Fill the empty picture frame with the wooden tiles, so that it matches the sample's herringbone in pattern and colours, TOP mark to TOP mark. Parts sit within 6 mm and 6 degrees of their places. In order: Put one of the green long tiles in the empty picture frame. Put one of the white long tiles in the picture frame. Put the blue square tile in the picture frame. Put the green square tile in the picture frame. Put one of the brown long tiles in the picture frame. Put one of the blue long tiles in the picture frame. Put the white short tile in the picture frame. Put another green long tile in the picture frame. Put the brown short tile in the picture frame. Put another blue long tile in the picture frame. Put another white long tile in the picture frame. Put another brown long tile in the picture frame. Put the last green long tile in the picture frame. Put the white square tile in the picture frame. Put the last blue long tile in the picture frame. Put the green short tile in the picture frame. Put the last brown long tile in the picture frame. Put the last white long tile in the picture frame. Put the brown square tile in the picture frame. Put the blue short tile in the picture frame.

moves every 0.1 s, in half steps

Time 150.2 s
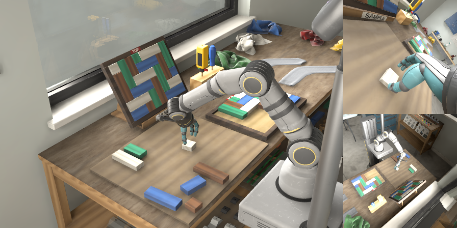C531 R510726577500600500550500587052t513507604i517572606m503571605e559638522

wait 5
R500498502
hold
hold
R502512500
R504524497
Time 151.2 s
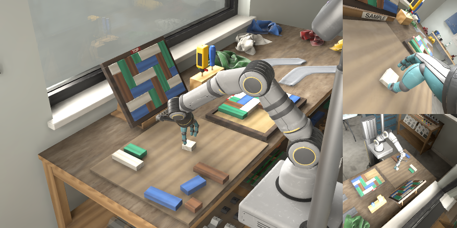C531 R510726577500600500550500587052t513507604i517572606m503571605e559638522

R503534495
R502536498t500504501i500498500m501497500
R500526500t500510501i500492500m501492500
R500516500t500511500i500489500m500489500
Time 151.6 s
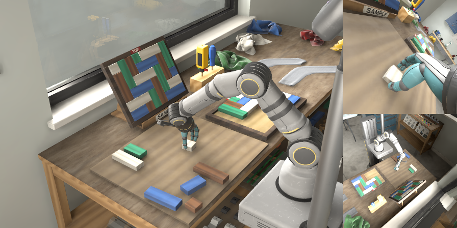C531 R511732577500600500550500587046t513511605i517569606m504568605e557639523

R500508500t500501500i500499500m500499500
Rt500505499i500498499m500499499
Rt501511498i500495499m500497499
R500500502t501514498i500492499m500495499
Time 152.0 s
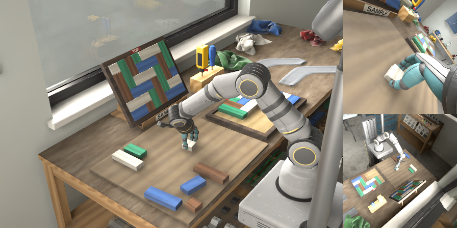C531 R511733577500600500550500587038t513515604i517565605m504565605e556640523

Rt501512498
Rt501513498i500491499m500494499
R500496502
R500472502
R503444504500498500500
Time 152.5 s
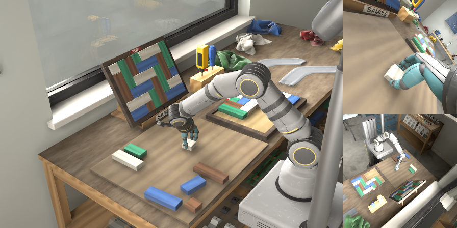C531 R511731577500600500550500587036t513515605i518564605m503564605e557639523

R507416519500490500500
R516406540500482500500
R526426569500470500500
R537456592502460498500
